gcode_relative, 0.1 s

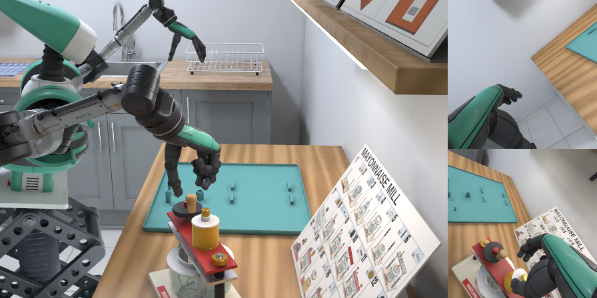R 298 -631 257, -1 1 -100, 91 42 0, 39, tips 15 20 124, 24 74 125, 6 74 125, -10 40 66, -22 39 59. L 529 395 294, 0 1 -100, -94 34 1, 96, tips 15 12 123, 21 -106 124, 4 -106 125, -13 -107 122, -28 -104 102. Base. Camera 107 -1458 640, 27 90 -35, 96 -29 0

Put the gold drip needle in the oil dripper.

T1 G91 G1 X-8.3 Y14.9 Z2.4 A0.1 B0.3 C0.0 S38.8
